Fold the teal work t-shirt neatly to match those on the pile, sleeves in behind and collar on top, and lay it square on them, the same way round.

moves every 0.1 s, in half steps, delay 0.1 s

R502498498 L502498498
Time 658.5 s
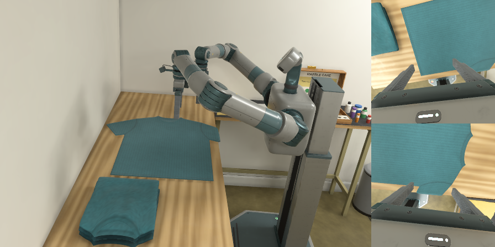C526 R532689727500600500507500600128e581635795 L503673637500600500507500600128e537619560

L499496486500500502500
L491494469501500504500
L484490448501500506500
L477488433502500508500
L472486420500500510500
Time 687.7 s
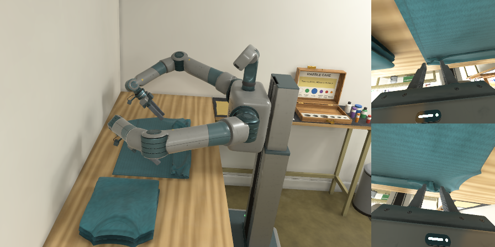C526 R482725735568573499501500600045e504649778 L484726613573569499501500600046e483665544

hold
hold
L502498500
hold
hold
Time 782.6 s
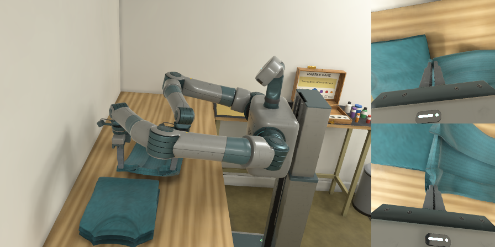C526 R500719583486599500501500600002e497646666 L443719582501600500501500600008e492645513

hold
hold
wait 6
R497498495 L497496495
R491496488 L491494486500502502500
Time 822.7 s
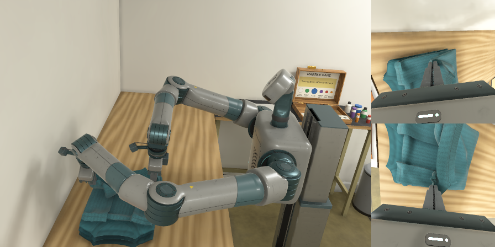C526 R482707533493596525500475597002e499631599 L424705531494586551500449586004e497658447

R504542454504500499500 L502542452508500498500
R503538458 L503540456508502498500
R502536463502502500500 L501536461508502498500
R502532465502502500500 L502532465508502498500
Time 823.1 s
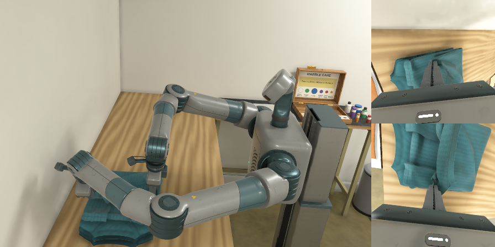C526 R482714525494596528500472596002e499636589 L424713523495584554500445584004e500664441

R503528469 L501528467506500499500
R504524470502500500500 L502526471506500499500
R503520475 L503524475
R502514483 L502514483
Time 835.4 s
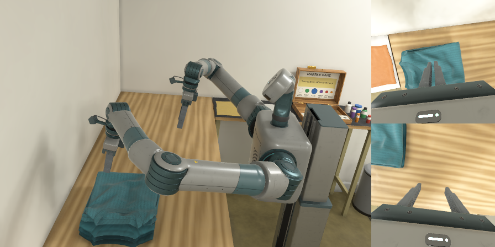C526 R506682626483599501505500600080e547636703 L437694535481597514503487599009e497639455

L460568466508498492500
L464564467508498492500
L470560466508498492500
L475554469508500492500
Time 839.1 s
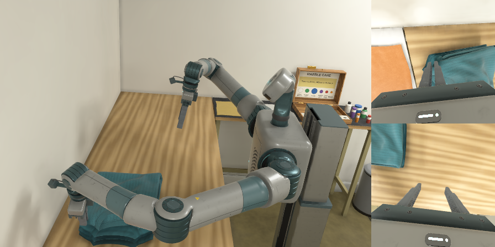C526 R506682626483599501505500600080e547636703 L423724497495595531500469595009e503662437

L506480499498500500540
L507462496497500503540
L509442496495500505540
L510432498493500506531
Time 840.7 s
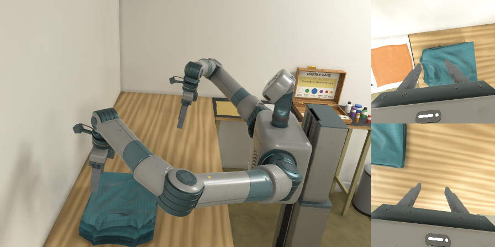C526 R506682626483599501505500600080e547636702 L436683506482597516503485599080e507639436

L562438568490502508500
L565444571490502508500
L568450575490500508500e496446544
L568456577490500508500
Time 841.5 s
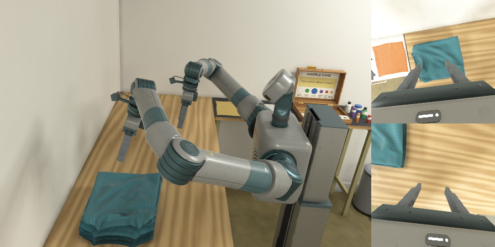C526 R506682626483599501505500600080e547636702 L455668529472596505505496600080e506623448

L558482565495502505500
L552486558495502505500
L536490541
L521494522
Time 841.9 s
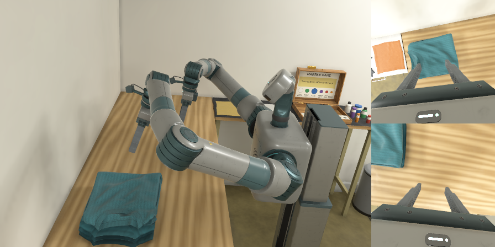C526 R506682626483599501505500600080e547636702 L464665539469595502505500600080e505618456

hold
hold
hold
hold
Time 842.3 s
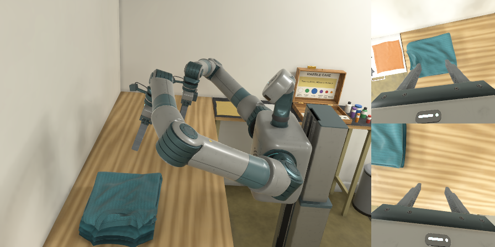C526 R506682626483599501505500600080e547636702 L465665541469595502506500600080e505616459

hold
hold
hold
L501498496
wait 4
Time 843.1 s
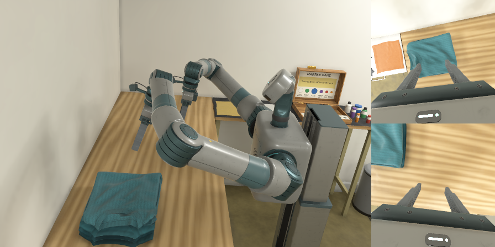C526 R506682626483599501505500600080e547636702 L465665541469595502506500600080e505616458

hold
hold
hold
hold
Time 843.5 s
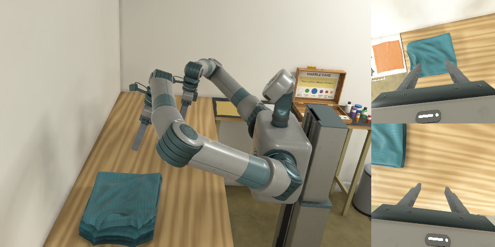C526 R506682626483599501505500600080e547636702 L465665541469595502506500600080e505616458

hold
hold
hold
hold
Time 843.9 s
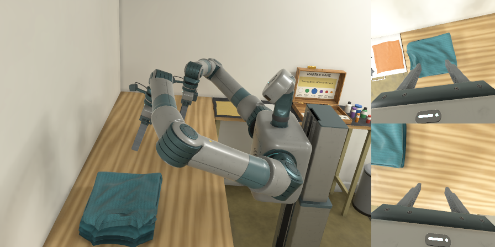C526 R506682626483599501505500600080e547636702 L465665541469595502506500600080e505616458

done
